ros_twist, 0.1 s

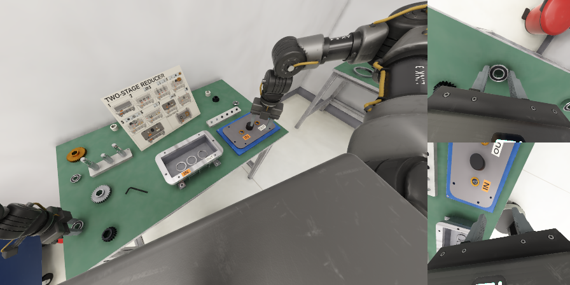R 430 -380 190, 0 0 -100, -68 -73 0, 57. L 368 457 18, 0 0 -100, 92 38 0, 41. Base. Camera 116 -28 667, 53 -22 -82, -38 -92 0

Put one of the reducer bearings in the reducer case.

right_twist: {linear: {x: 0.000, y: 0.000, z: 0.000}, angular: {x: 0.00, y: 0.00, z: 0.00}}
right_gripper: {position: 0.057}
left_twist: {linear: {x: 0.000, y: 0.000, z: 0.040}, angular: {x: 0.00, y: 0.00, z: 0.00}}
left_gripper: {position: 0.031}
cmd_vel: {linear: {x: 0.000, y: 0.000}, angular: {z: 0.00}}
